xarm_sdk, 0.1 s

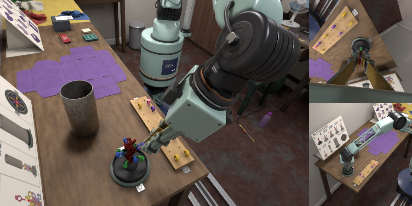R 787 -532 159, -30 -28 -91, 70 -71 -1, 7. Base. Camera 1030 -699 579, -61 42 -67, 49 87 8
arm.set_servo_cartesian([786.6, -531.7, 158.9, -179.5, 24.3, 44.7])
arm.set_gripper_position(33)
base.move(0.0, 0.0, 0.0)

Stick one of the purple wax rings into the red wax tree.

arm.set_servo_cartesian([783.2, -535.5, 153.9, -180.2, 24.7, 44.8])
arm.set_gripper_position(0)
